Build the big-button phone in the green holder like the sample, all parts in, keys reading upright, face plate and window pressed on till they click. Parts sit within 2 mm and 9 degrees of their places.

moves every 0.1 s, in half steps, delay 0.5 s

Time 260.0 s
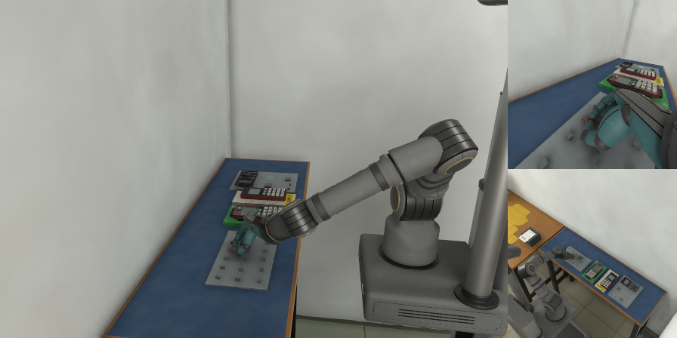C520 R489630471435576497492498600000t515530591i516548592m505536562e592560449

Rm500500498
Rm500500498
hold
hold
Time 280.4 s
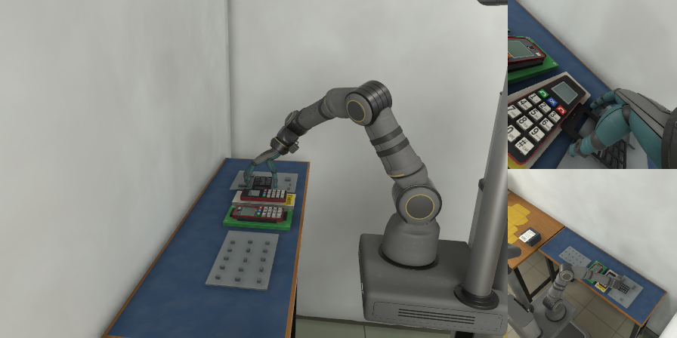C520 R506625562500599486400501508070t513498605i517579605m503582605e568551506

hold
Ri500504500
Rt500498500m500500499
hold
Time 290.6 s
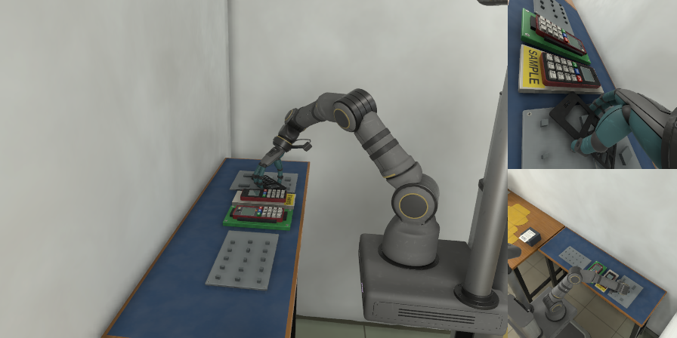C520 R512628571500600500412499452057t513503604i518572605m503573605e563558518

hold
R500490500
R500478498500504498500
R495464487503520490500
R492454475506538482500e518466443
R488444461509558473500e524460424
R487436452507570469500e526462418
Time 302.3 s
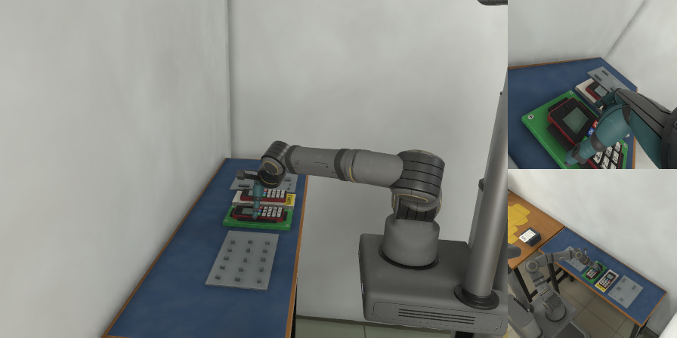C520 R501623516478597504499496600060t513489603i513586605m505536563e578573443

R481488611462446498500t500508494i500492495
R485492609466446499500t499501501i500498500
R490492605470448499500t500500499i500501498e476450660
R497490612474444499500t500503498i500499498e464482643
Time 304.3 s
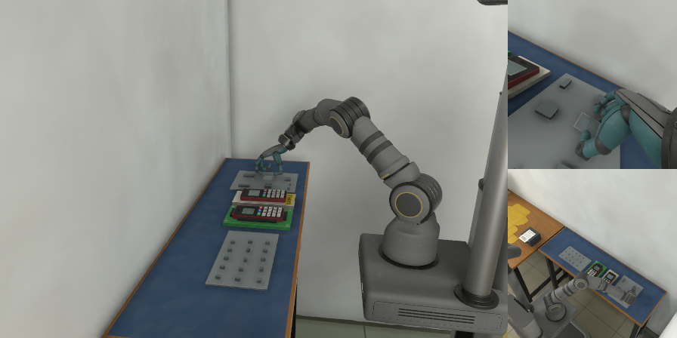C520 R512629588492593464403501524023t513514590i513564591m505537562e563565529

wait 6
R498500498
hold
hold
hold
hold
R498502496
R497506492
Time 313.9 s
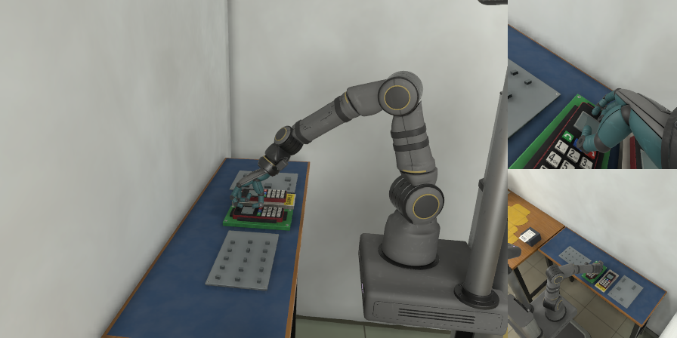C520 R496625516497595470401501515013t514521591i514557591m505537562e584543498

R500502502i500498499m500500499
R500508502t500501500i500498500m500500498
R500514502i500501500m500500501
R500518500m500500501
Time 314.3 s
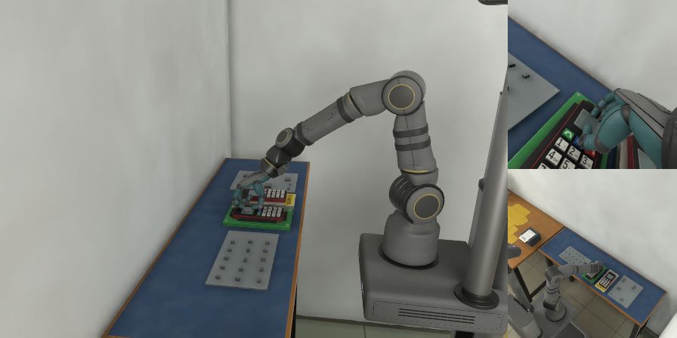C520 R496626517496597476401499515008t514524591i515554592m505537562e586543498

R498520500
R498520500t500500501
Rt500500502i499502502
Rt500500501i500500501
Rt500501501i500499501m500500498
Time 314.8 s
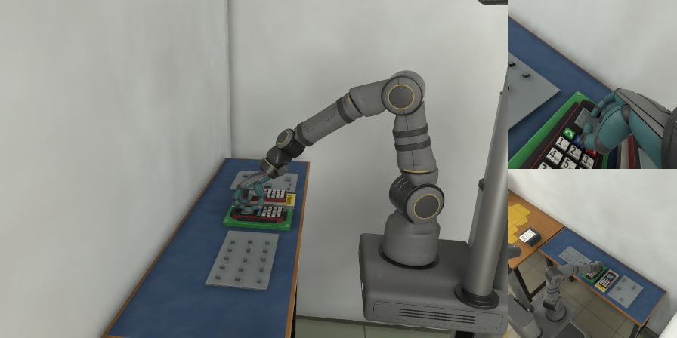C520 R496627517496597476401499515006t514525590i515552591m505536561e585543498

hold
Rm500500497
R498518498
hold
Rm500500498
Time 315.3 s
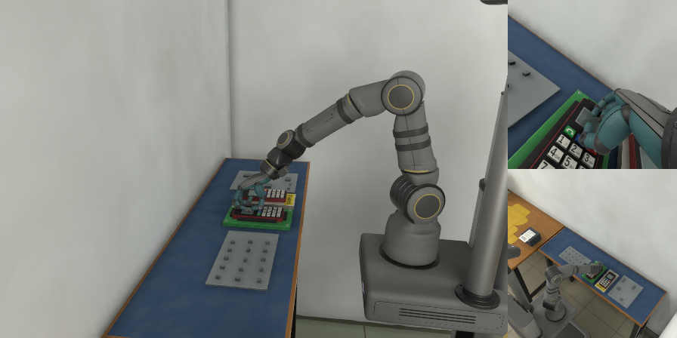C520 R496627517495597476401499515006t515526589i515552590m505536562e585543497

R498498502
R498486500500500498500t499496506i498506507m500501500
R500466498502500498500t499485513i497518513m500500503
R511434495508500497500t498475514i498527513m500500505
R525408492517498496500t498476509i499524508
R557396490523500494500t498484504i500515502
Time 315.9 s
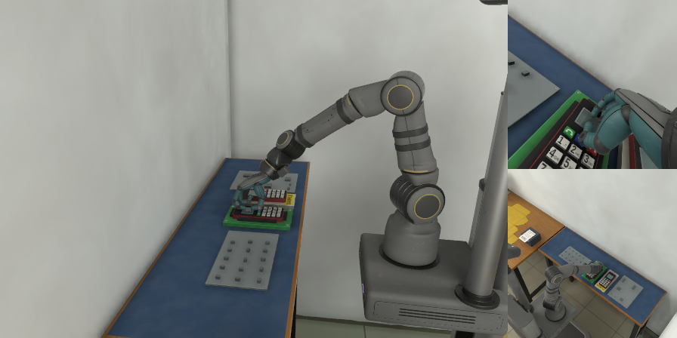C520 R496627517495597476401499515005t516526588i516551590m505536559e584543497

R586398484525500494500i500505500
R600412484525502494500
R598426486523502494500
R580444488519502496500
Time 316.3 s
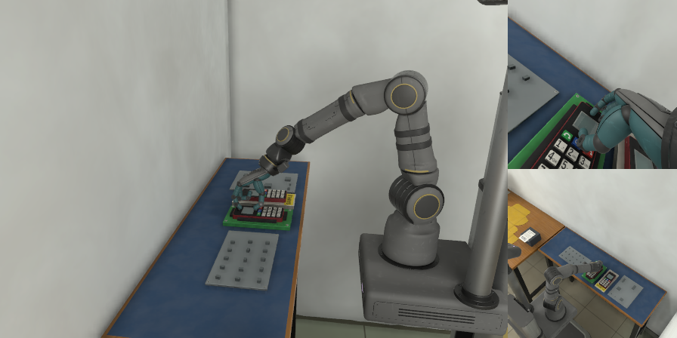C520 R496623517496597478401500515025t515514600i513567602m505537560e588542498

R561460490515500495500
R537478494
R516490498
hold
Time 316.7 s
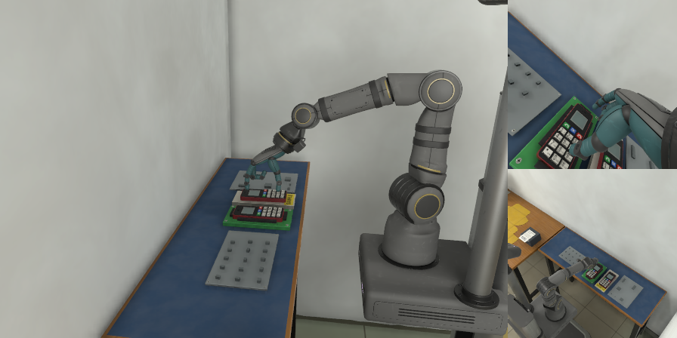C520 R506608515498599489401500515048t513498604i513581604m505537563e609542500

hold
hold
hold
hold
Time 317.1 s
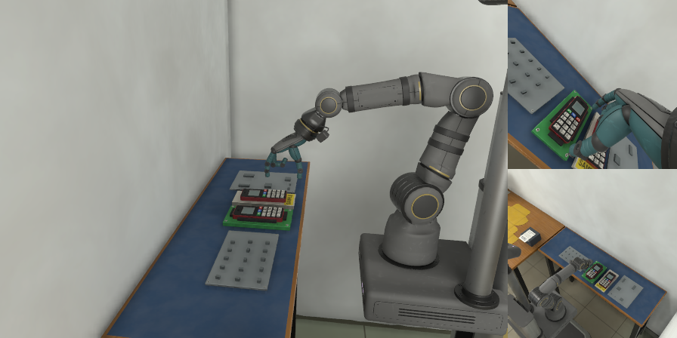C520 R520598513500600500401500516048t513498604i513581604m505537563e623546498

R498500500
hold
hold
hold
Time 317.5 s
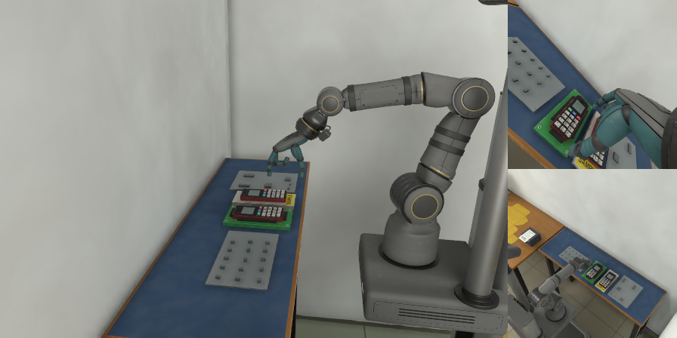C520 R521598513501600500401501516048t513498604i513581604m505537563e623546498

hold
hold
hold
hold
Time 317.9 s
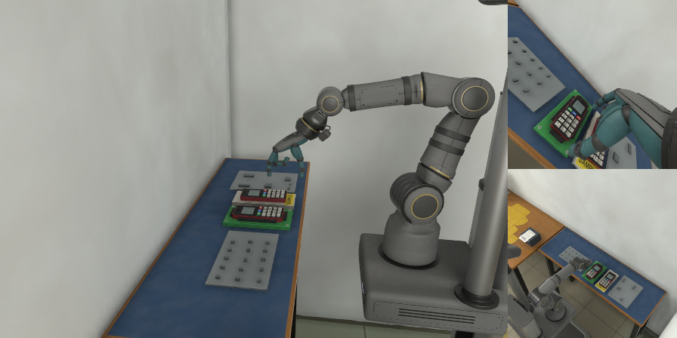C520 R520598513501600500401501516048t513498604i513581604m505537563e623546498

done
